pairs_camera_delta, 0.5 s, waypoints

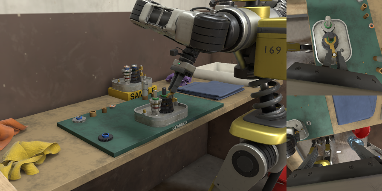R 366 -276 1213, 3 96 28, 72 -22 66, 110. L 122 -27 1135, -44 90 7, -37 -25 89, 16. Base. Camera 1228, -3 -96 -28

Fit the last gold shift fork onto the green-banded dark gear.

R: position x=+0 y=+0 z=+0 | L: position x=+0 y=+0 z=+0 grip=+10 | base forward=+0 left=+0 turn_left=+0.0
